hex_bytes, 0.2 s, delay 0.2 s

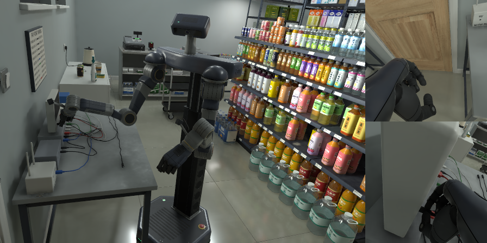R -631 641 1372, -34 94 -1, -31 -10 94, 0, tips 17 37 106, 18 57 108, 7 45 63, -11 44 56, -22 42 50. L -12 597 938, -25 94 23, 66 -1 75, 9, tips 18 -30 106, 18 -64 108, 6 -44 74, -10 -40 66, -21 -40 59. Base. Camera 752, 4 37 93, 99 -10 0

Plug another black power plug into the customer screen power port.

8057FF807800800800F408017D78027FC8268058008008008008008008008008008007F9803800800800E7B800800800800800800800800800800800800800800800800800800
